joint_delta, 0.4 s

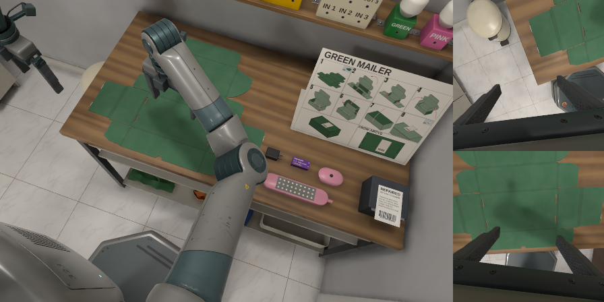R joints 66 -5 -60 81 58 -115 72, 587 118 898, 0 0 -100, 1 -100 0, 128. L joints 21 76 -13 119 82 -104 33, 438 505 909, 0 0 -100, 0 -100 0, 128. Torso joints 671. Base. Camera 229 -240 1659, 37 17 -91, 52 -85 5

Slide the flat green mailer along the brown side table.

R499501500501500500499500 L517484481492502510457500 B500500500
